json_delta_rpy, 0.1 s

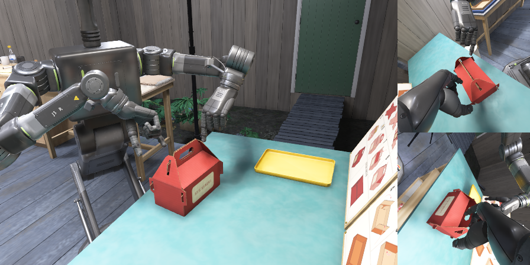R 453 3 187, 51 3 -86, -27 96 -13, 46, tips 16 10 127, 15 98 126, 7 44 74, -10 40 66, -21 39 60. L 482 205 193, -16 9 -98, -26 96 13, 38, tips 14 -17 126, 13 -96 126, 7 -43 68, -10 -40 60, -21 -39 55. Base. Camera 1172 -270 554, -78 48 -40, 54 84 -5

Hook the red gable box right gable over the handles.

{"right": {"position": {"x": -7.8, "y": -18.4, "z": 8.1}, "rotation": {"roll": -0.3, "pitch": 0.8, "yaw": 0.1}, "grip": 0.61, "thumb": {"thumb_x": 0.2, "thumb_y": -1.8, "thumb_z": -0.7}}, "left": {"position": {"x": -6.8, "y": 20.1, "z": 8.1}, "rotation": {"roll": 0.4, "pitch": -1.3, "yaw": -0.1}, "grip": 0.64, "thumb": {"thumb_x": 0.0, "thumb_y": 4.6, "thumb_z": 0.1}, "index": {"index_x": 0.0, "index_y": -1.2, "index_z": -0.2}, "middle": {"middle_x": 0.0, "middle_y": 0.1, "middle_z": 1.1}, "ring": {"ring_x": 0.0, "ring_y": 0.5, "ring_z": 1.0}}}
